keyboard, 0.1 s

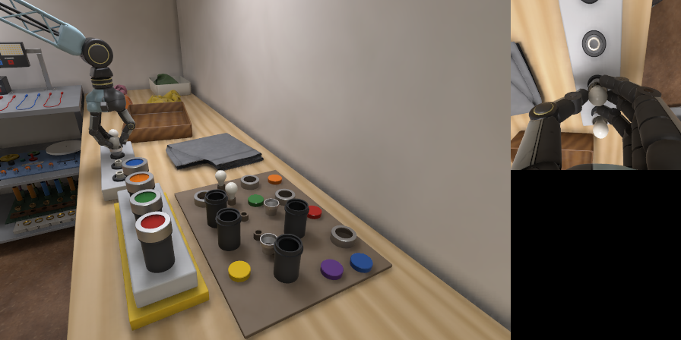R -475 370 920, 0 100 0, -95 0 -31, 28, tips 0 -24 175, 30 14 175, 0 28 179, -30 13 175. Camera 1279, 1 46 89, 100 -2 0

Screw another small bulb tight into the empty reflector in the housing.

> r1 e9 x15
